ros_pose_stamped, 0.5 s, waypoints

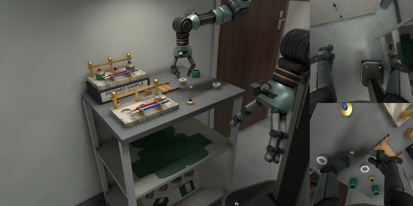R 338 -406 103, -1 0 -100, 89 -46 -1, 32, tips 0 -25 145, 12 24 146, -12 24 146. L 431 240 171, 42 0 -91, 0 -100 0, 126, tips 0 75 145, 12 -74 147, -12 -74 147. Base. Camera 782 636 534, -24 -85 -46, -95 30 -6
right_pose: {position: {x: 0.3381, y: -0.4057, z: 0.1034}, orientation: {x: -0.854, y: -0.520, z: 0.004, w: 0.003}}
right_gripper: {position: 0.0319}
right_thumb: {thumb_x: 0.0000, thumb_y: -0.0252, thumb_z: 0.1455}
right_index: {index_x: 0.0115, index_y: 0.0236, index_z: 0.1464}
right_middle: {middle_x: -0.0115, middle_y: 0.0241, middle_z: 0.1464}
left_pose: {position: {x: 0.4310, y: 0.2401, z: 0.1713}, orientation: {x: 0.977, y: 0.000, z: 0.215, w: 0.001}}
left_gripper: {position: 0.1261}
left_thumb: {thumb_x: 0.0000, thumb_y: 0.0751, thumb_z: 0.1454}
left_index: {index_x: 0.0115, index_y: -0.0741, index_z: 0.1465}
left_middle: {middle_x: -0.0115, middle_y: -0.0741, middle_z: 0.1465}
base: {forward: 0.0000, left: 0.0000, turn_left: 0.000}

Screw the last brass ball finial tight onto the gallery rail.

right_pose: {position: {x: 0.3042, y: -0.4079, z: 0.0740}, orientation: {x: -0.689, y: -0.725, z: 0.001, w: 0.003}}
right_gripper: {position: 0.0322}
right_thumb: {thumb_x: 0.0000, thumb_y: -0.0250, thumb_z: 0.1454}
right_index: {index_x: 0.0115, index_y: 0.0237, index_z: 0.1464}
right_middle: {middle_x: -0.0115, middle_y: 0.0242, middle_z: 0.1464}
left_pose: {position: {x: 0.4307, y: 0.2402, z: 0.1717}, orientation: {x: 0.977, y: 0.000, z: 0.215, w: 0.002}}
base: {forward: 0.0000, left: 0.0001, turn_left: 0.000}
